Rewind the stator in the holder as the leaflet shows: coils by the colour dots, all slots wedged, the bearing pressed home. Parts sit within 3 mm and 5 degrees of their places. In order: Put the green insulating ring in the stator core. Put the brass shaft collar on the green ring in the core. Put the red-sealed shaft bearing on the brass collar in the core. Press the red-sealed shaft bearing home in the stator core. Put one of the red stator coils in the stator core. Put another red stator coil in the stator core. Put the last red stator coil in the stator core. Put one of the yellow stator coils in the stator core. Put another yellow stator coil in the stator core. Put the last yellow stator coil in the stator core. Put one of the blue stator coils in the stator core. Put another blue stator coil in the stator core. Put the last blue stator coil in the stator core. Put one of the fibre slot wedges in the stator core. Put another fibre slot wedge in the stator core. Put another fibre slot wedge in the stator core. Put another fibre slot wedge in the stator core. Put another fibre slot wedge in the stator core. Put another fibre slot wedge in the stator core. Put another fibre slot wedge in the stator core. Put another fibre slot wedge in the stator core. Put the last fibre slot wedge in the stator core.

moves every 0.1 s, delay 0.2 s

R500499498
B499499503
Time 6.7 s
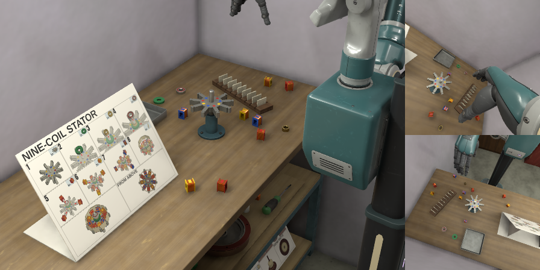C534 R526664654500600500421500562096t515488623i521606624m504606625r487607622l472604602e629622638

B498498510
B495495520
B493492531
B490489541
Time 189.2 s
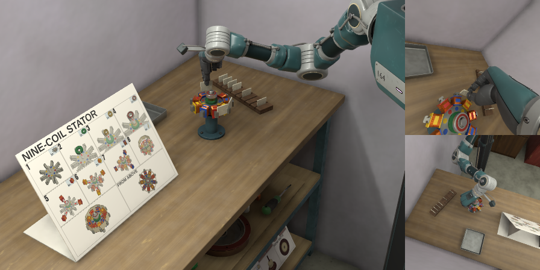C534 R494723666499600507486492599000t515540625i517553626m506544564r490541558l479541552e576703656

R501500499499501500500
R501500499500505500500
R502500498500509500500
R502500498500508500500
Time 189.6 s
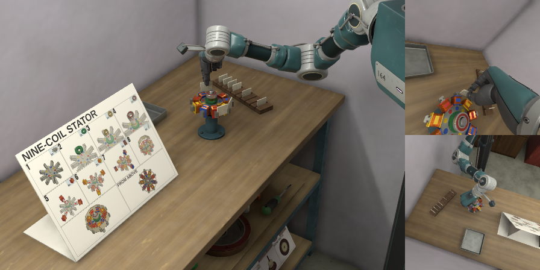C534 R494723666499600506486494599000t515540625i517553626m506544564r490541558l479541552e576704655

R502500498
R502501498
hold
R501501499
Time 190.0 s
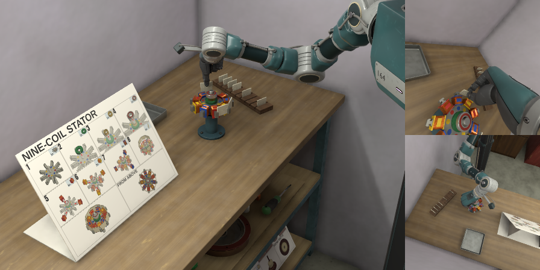C534 R494724666499600507496493600000t515540625i517553626m506544564r490541558l479541552e574704653

R501501499
R502502499
R502503499t503509497i501491497r500501499
R501504499
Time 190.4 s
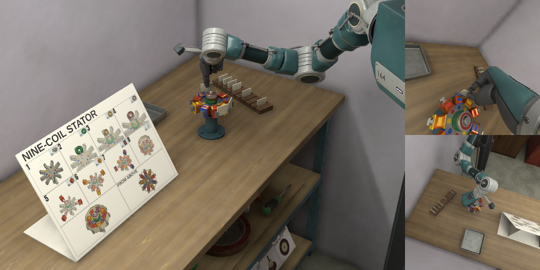C534 R494724665499600507496493600000t515540625i517553626m506544564r490541558l479541552e574705653

R501505499
R501505499
R501505500
R501504500
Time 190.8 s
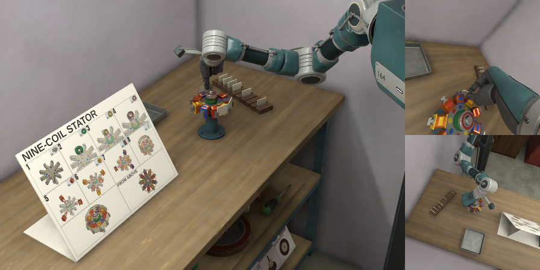C534 R495726665499600507496493600000t515539625i517552626m506544564r490542557l479541552e574705653

R501503499
R501502499
hold
hold
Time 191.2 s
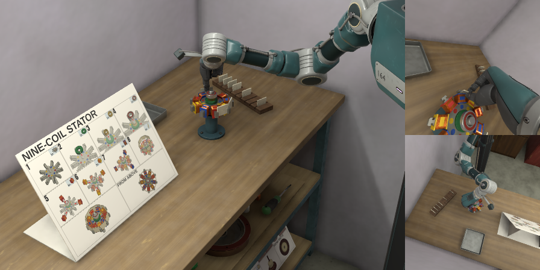C534 R494728665499600507496493600000t515539625i517552626m506544564r490542557l479541552e575706652

Rt501505499i500496499
Rt501500500i500501500
R502499499t500499500
Rt500498500i500501500
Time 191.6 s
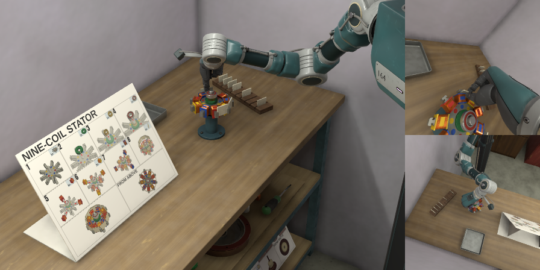C534 R494728665499600507496493600000t515539625i517552626m506544564r490542557l479541552e575706652

R502497499t500498500i499503501
R502493499t500497500i499504501
R501488499t501493499i499512500m500499504r500498502l500499502
R501486501500499500500t500496500i499509499m500500506r500499504l500499504
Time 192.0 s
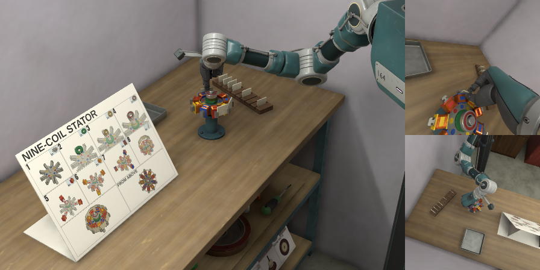C534 R495728665499600506496493600000t515537625i517553626m506544564r490542557l479541552e575706652

R502487511500497500500t500498500i499505499m500498505l500499503
R503491523500494500500t500501500m500499504r500500502
R505495537499490500500i500499500m500499503r500500502l500500502
R507498548498488500500m500501503
